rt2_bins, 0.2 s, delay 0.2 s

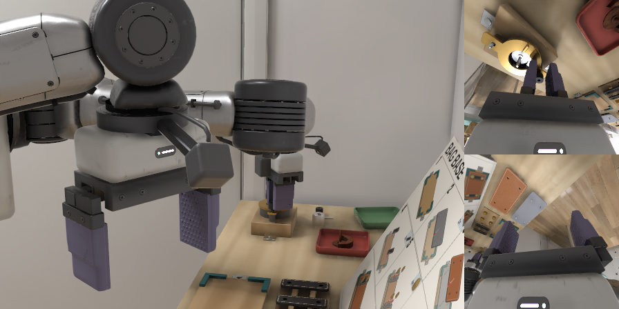R 581 39 268, 0 0 -100, 0 -100 0, 94. L 176 639 68, -1 0 -100, 92 -40 -1, 19. Base. Camera 979 -241 473, -71 66 -25, 68 73 0

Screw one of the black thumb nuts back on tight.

0 128 128 128 128 128 128 0 123 125 128 128 128 128 205 128 128 128
